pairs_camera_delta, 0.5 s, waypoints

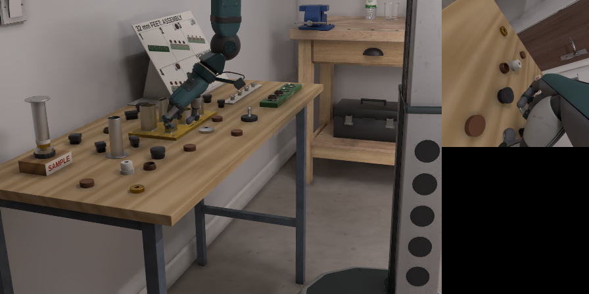R -105 -51 1552, -21 81 55, -73 24 -64, 25, tips 16 19 106, 16 75 108, 6 44 74. Base. Camera 504, -4 -95 -32

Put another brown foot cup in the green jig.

position x=-67 y=+56 z=-104 rotation rx=+1.5 ry=-11.7 rz=-1.8 grip=-1 thumb thumb_x=+0 thumb_y=+0 thumb_z=+0 index index_x=+0 index_y=+0 index_z=+0 middle middle_x=+0 middle_y=+0 middle_z=-1
